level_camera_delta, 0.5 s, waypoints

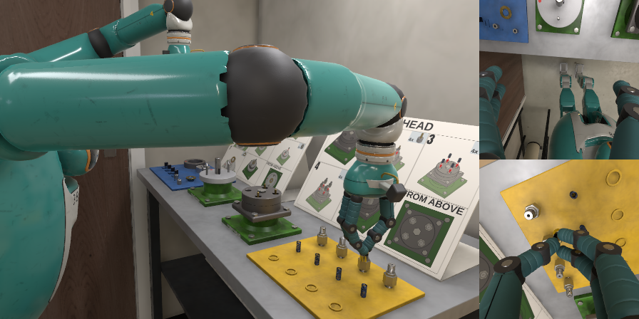R 219 278 563, 0 100 2, -98 0 -20, 0, tips 0 -8 145, 12 6 147, -12 4 146. L -154 81 942, 0 100 0, 49 0 -87, 126, tips 0 75 145, 12 -74 147, -12 -74 147. Base. Camera 355, 1 23 97, 100 -2 0

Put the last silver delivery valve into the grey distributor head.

R412453607498566506500t500503499i500496499m500500500 L500500500 B500500500
